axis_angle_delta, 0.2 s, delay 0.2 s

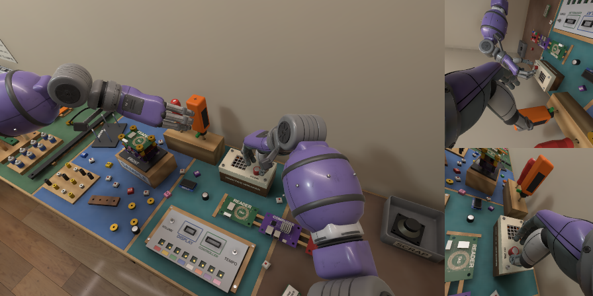R 575 -54 102, 0 0 -100, 49 87 0, 30, tips 15 24 124, 23 69 126, 6 70 125, -10 40 66. L 532 154 231, 71 -8 -70, 8 100 -3, 80, tips 15 1 124, 21 -94 125, 4 -94 126, -13 -95 122. Base. Camera 182 -197 630, 58 36 -74, 45 -89 -7

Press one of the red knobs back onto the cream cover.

right position: 1.0 1.6 0.1; rotation: -0.40 0.84 0.36 0.1; gripper: 3.0; thumb: 0.0 0.0 0.0; index: 0.0 0.0 0.0; middle: 0.0 0.1 0.0; ring: 0.0 0.0 -0.1
left position: 0.0 0.0 0.0; thumb: 0.1 -0.1 0.0; index: 0.0 -0.1 0.1; middle: 0.0 0.0 0.0; ring: 0.0 0.0 0.0
base: 0.0 0.0 0.0
